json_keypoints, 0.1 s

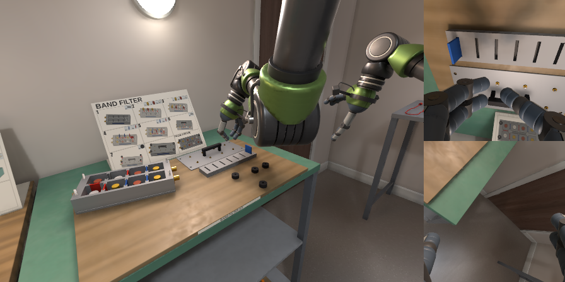R 394 -222 186, 67 -7 -74, 62 -48 62, 126, tips 0 -75 146, 12 74 147, -12 74 147. L 580 79 119, 30 -8 -95, -13 98 -13, 13, tips 0 16 145, 12 -14 147, -12 -14 147. Base. Camera -70 411 404, 86 -34 -38, -39 -92 -6
{"right": {"points": [313.5, -213.2, 274.0, 348.6, -186.7, 140.5, 439.9, -256.7, 230.6], "thumb": [0.0, -74.9, 145.6], "index": [11.5, 73.7, 146.7], "middle": [-11.5, 73.7, 146.7]}, "left": {"points": [543.7, 88.6, 233.5, 577.9, 94.8, 117.4, 582.1, 62.7, 121.6], "thumb": [0.0, 15.5, 145.2], "index": [11.5, -14.0, 146.5], "middle": [-11.5, -14.5, 146.8]}, "base": [0.0, 0.0, 0.000]}

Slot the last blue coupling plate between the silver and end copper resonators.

{"right": {"points": [313.4, -213.2, 273.9, 348.6, -186.8, 140.5, 439.9, -256.7, 230.6], "index": [11.5, 73.6, 146.8], "middle": [-11.5, 73.6, 146.8]}, "left": {"points": [555.0, 22.0, 233.0, 575.3, 31.9, 114.0, 581.0, -0.2, 116.9], "thumb": [0.0, 15.6, 145.2], "index": [11.5, -13.5, 146.6], "middle": [-11.5, -14.6, 146.8]}, "base": [-0.1, 0.0, 0.000]}
